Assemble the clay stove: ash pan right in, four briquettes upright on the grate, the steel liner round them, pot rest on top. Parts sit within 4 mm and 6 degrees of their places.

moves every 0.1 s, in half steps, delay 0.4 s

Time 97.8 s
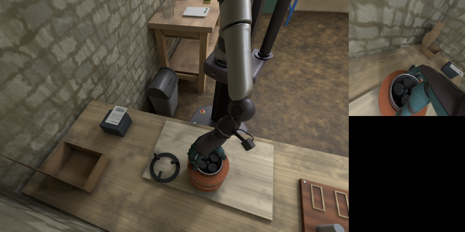C555 R520659303507597475402502480096t509486622i522605625m503606625r486602622l472612596e542555395

R462458510t501502500
R463470511t501501500
R476484508
hold
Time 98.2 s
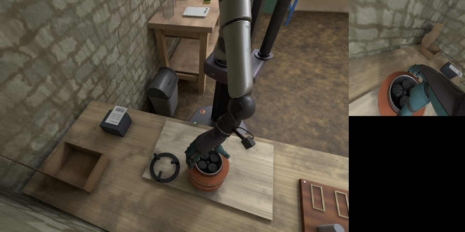C555 R519655304507597475402502480096t515477618i521615619m504616620r487615617l471615594e541553398

hold
Rt499500500
hold
hold
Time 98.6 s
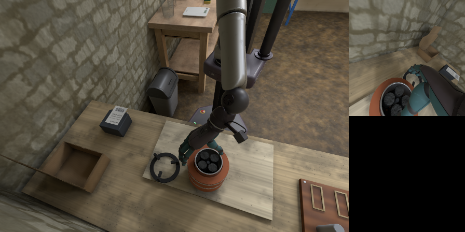C555 R513650305507597475402502480096t516479618i521615619m504616620r487616617l472613596e540552401

Rt500500501i499499501m500492501r500499500
Rt500503503i497496503m500464498r500477503l501492505
Rt500506504i495493504m500442481r501440490l503462511
Rt500508504i495492504m502442460r502433465l506433492
Rm502466462r503454450l506438461
Rr502483465l506467457
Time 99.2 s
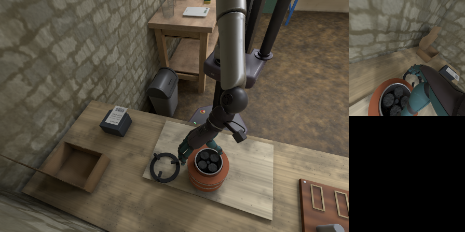C555 R513650305507597475402502480096t515479619i520614620m504602621r487609618l472611597e540552401

hold
Rm500499494r500500497
R499496504t500511502i500494502r500500495l500501495
R499478504499500502500t501512502i500488502
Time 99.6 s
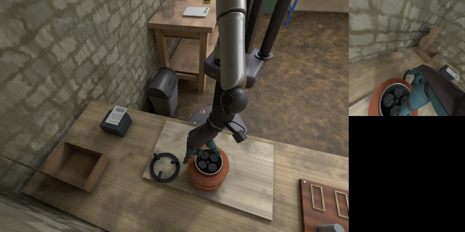C555 R513650305507597475402502480073t515487623i515606623m506545580r490541573l479538570e540552401

R499454504498502503500t501514501i500489501
R499422504497502508500t500511500i500488500
R494406505498502511500t500509500i500489500
R468438515498502511500t500503500i500495500
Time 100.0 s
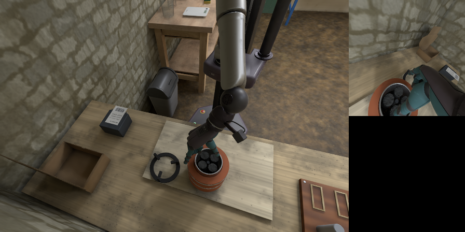C555 R513649305507597475402502480061t515496625i515600626m506544574r490540567l479539560e540552401

R440494527498504511500t501518499i501482499m501500498r500501498l500500498
R419552537498504511500t500503500i500496500m501500500r500501500l501500500e494506491
R414580538498504513500t501520497i502480497m500500498r500500498l500500499
R418592539498504513500t499494500i499507500m500500501r500500501l500500501
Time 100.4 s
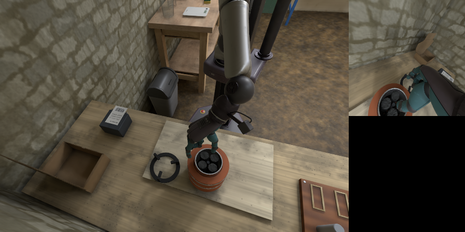C555 R512636306501596473402496481042t515507625i515586626m506544574r490540566l479539559e542548407

R422598537498504513500i499508500l500500501
R432606533497504512500
R446612526497502512500t500496500
R469616517497502512500
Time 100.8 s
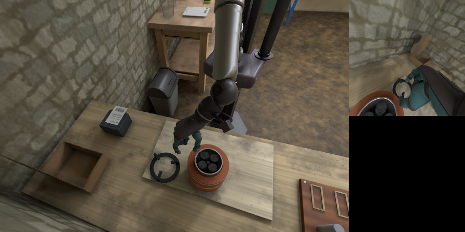C555 R497647312494596473402489484021t516521624i516571625m506544573r490540565l479539558e541550404

R486612510497502512500
R498592503498502511500
R501564503
R501532503498502503500
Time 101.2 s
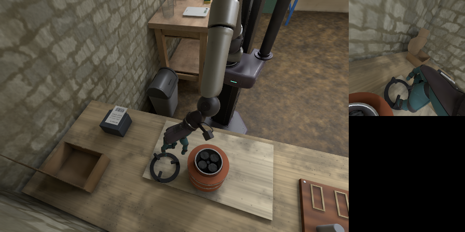C555 R487666316486595471403482486037t515511625i515583625m506544574r490540566l479539559e538557394

R499512504499502502500
hold
hold
hold
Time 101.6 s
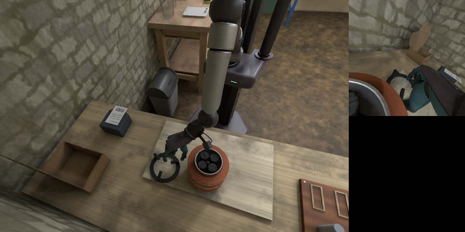C555 R486680316482594471404477487037t515511625i515583625m506544574r490540566l479539559e537565384

R499514502t500506500i500495500
R499526502
R501536503i500495500
R501532503t500504500i500495500
Rt500503500i500495500
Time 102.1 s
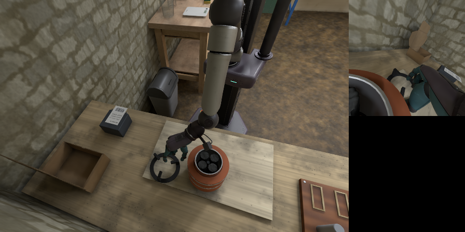C555 R486680316481594471404476487037t515511625i515583625m506544574r490540566l479539559e536566384

R499508502t500504500i500495500
Rt500504500i500496500
Rt500501500i500496500
Rt500499500i500496500
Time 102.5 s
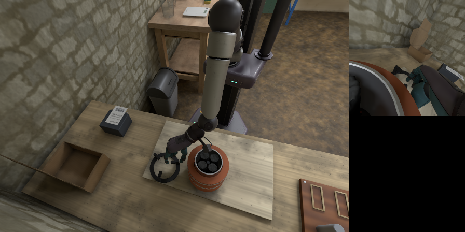C555 R486686316481594471404477487027t515518625i515576625m506544574r490540566l479539559e535569381

Rt500501500i499500500
Rt501510498i501493498m500500499r500500499l500500499
Rt501518496i502485496m500500497r500500497l500500497
Rt502523494i503480494l501500497
Rm500500497r500500497
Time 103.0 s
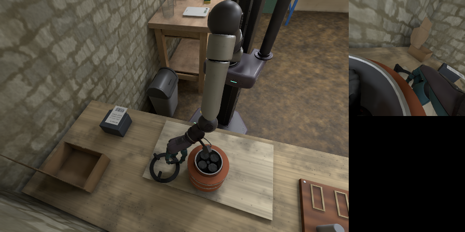C555 R486687316481594471404477487022t515520625i515570625m507544574r490540566l479539559e535570380

Ri503479494m500500497r500500497l501501498
R499494504m500500497l501501498
R501482503m500500497r500500497l500500498
R501464503m500500497l500500498
R501436503m500500497r500501497l500500498
R501414503499502502500
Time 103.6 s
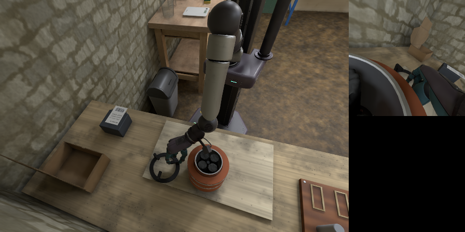C555 R486687316481594471404477487019t515522624i515570625m507544569r490540561l479540555e535570380

R506394502498500503500m500500497r500501498l500501498
R512386501
R520384499498500503500m500501498r499501498
R527388499
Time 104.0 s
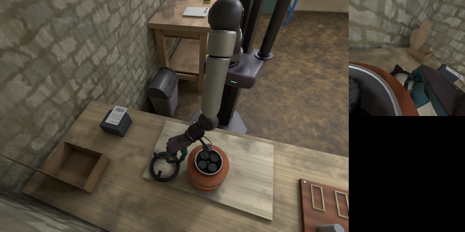C555 R486680316482594471403477487020t516522624i515570625m507544566r490541558l479540553e537564385

R539394495498500503500
R552402494
R570418489
R587434486498500503500
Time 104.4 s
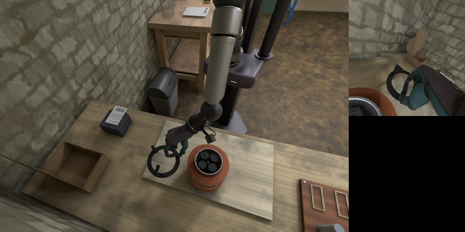C555 R489661316480593470404476488020t516522624i515570625m507544563r490542556l478541551e542554396

R598458484
R606476483
R608492484
R608500484498500503500
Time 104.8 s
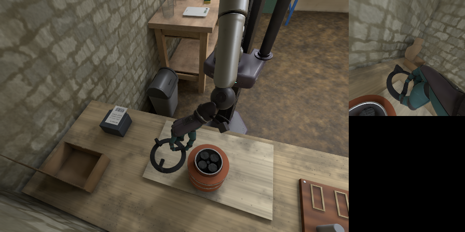C555 R498646314480593469404475488020t516522624i515570625m507545563r490542556l478541551e547549404

R599506485
R587510486
R563514492499498502500
R538514497
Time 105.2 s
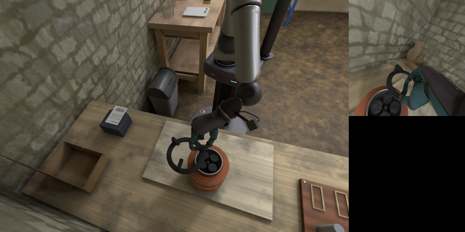C555 R517642311479593469404474488020t516522624i515570625m507545563r490542556l478541551e552549403

R516510501
hold
R501498503
R501496503499500502500
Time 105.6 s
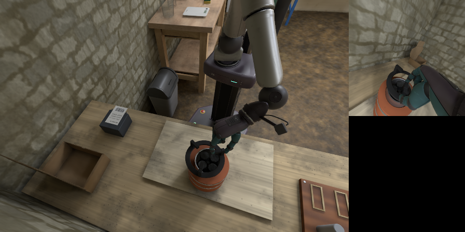C555 R531645308478592468404473488020t516522624i515570625m507545563r490542556l478541551e555551399

hold
hold
R499506504499498502500
R501518506501494503500
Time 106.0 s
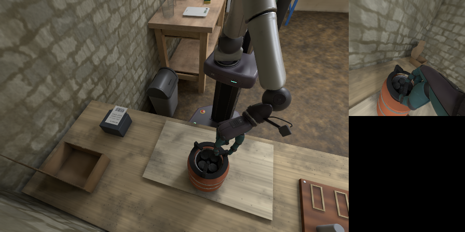C555 R532646308478592467404473488020t516522624i515570625m507545563r490542556l478541551e555551398

R501528506
R502532504
R499528504t500520495r500501500l500501500
R499522504
R498510503
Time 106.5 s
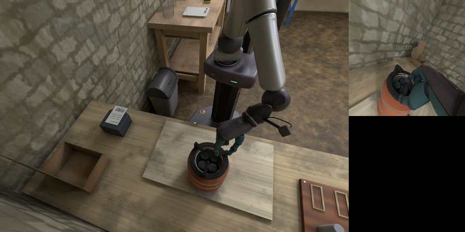C555 R533648308479592467405473486020t516522624i515570625m507545563r490542556l478541551e555552397

hold
hold
hold
R501500503498500499500t500510498i501489497
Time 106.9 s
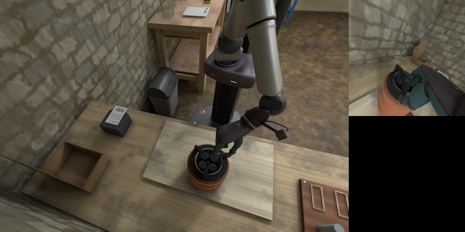C555 R533654308479592467405473485020t515522624i515570625m507545563r490543556l478542551e555553394

Rt500501500i500499500
Rt500498500i500502500
Rt500496500i500504500
Rt500490500i500510500m500499503r500499502l500499501
R498496503t500487500i500514500m500499507r500499504l500500503
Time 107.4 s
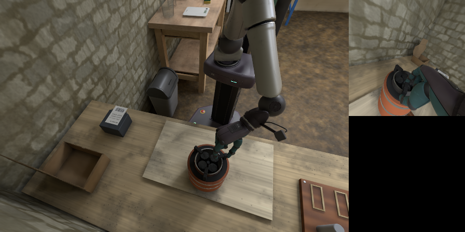C555 R533654308479592467405473485021t515522624i515570625m507545563r490543556l478542551e555554394

R498486503t500491500i500510500m500498507l500499503
R499472504i500504500m500500506r500499506l501498506
R502448511m500500505r500499505
R504428522r500499505l500500503
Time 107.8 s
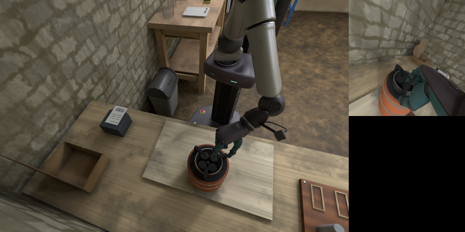C555 R533654308479592467405473485031t515515624i515579625m507544564r490542557l478541552e555554394

R511416548r500500502l500500502
R517418574r500500501
R522432592
R521446594
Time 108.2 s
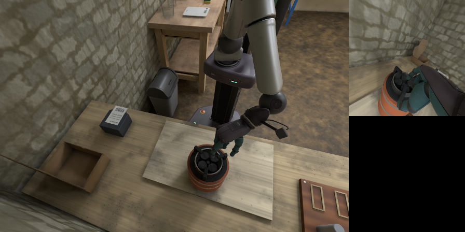C555 R533649308479592467405473485041t515508624i515585625m507543573r490541564l478539558e555550399

R518464577
R512478557502500501500l501500500
R508490532
hold
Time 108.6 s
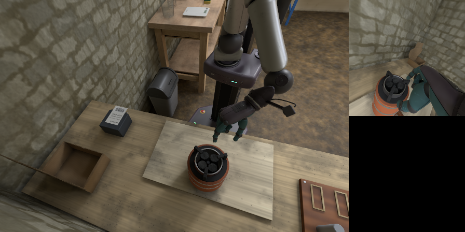C555 R536635321479592466405473485041t515508624i515585625m507543574r490540566l478539559e557543416

hold
R499498502
hold
hold
